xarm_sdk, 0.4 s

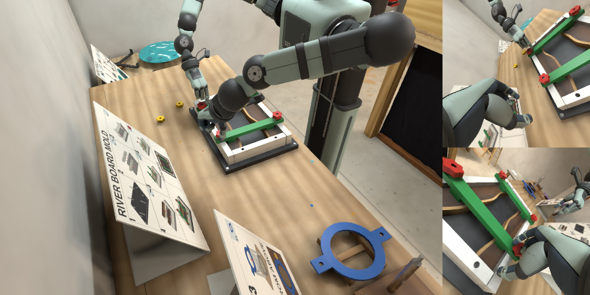R 443 -94 92, 0 1 -100, -4 100 1, 35, tips 12 5 105, 15 68 106, 5 37 62, -8 34 55. L 499 197 171, 0 0 -100, -35 94 -1, 24, tips 13 -14 105, 12 -65 106, 5 -37 62, -8 -34 55. Base. Camera 670 764 681, -22 -69 -69, -92 37 -7
right.set_servo_cartesian([442.7, -93.6, 92.2, 179.6, 0.1, -177.6])
right.set_gripper_position(366)
right.move_thumb(12.3, 5.2, 104.6)
right.move_index(15.3, 68.2, 106.0)
right.move_middle(5.4, 36.9, 61.9)
right.move_ring(-8.4, 33.6, 55.2)
left.set_servo_cartesian([498.7, 197.4, 170.9, -179.7, 0.0, -159.3])
left.set_gripper_position(257)
left.move_thumb(12.6, -14.0, 104.7)
left.move_index(12.3, -65.1, 105.8)
left.move_middle(5.2, -36.8, 61.9)
left.move_ring(-8.3, -34.2, 55.2)
base.move(0.0, 0.0, 0.0)

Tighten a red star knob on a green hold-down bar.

right.set_servo_cartesian([444.7, -91.7, 92.4, 179.6, 0.2, -177.7])
right.set_gripper_position(418)
right.move_thumb(12.5, 5.4, 104.6)
right.move_index(14.3, 78.1, 104.9)
right.move_middle(5.4, 37.1, 61.9)
right.move_ring(-8.4, 33.6, 55.1)
left.set_servo_cartesian([499.4, 197.7, 170.6, -179.7, 0.0, -159.3])
left.move_thumb(12.9, -14.3, 104.7)
left.move_index(12.3, -64.9, 105.8)
left.move_middle(5.2, -36.9, 61.5)
left.move_ring(-8.8, -34.3, 54.7)
